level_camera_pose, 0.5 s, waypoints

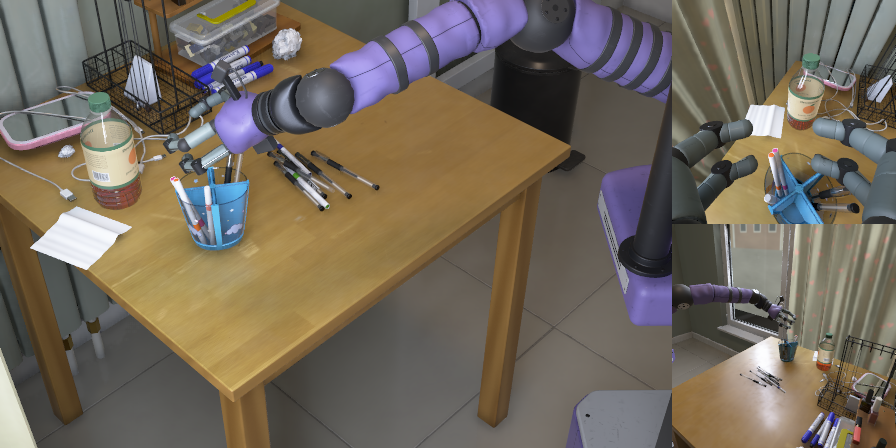R -230 841 1174, -81 48 35, 37 -4 93, 49, tips 18 -33 132, 18 32 132, -18 32 131, -18 -32 132. Camera 1049, -1 65 76, 100 2 0
R442710544419548535537496593049t500500500i500500500m500500500r500500500

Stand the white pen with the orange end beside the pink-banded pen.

R460705545423554533538498592050r500499500
